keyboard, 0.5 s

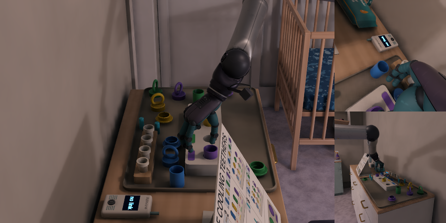R 66 736 1144, 0 100 0, -91 0 -42, 56, tips 15 11 124, 24 82 126, 6 82 126, -10 40 62, -21 39 56. Base. Camera 839, -2 48 87, 100 4 0

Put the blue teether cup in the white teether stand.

> a55 f13 s45 q8 x1 index 0 -2 0 middle 1 0 0 ring 0 0 2 little 0 0 2
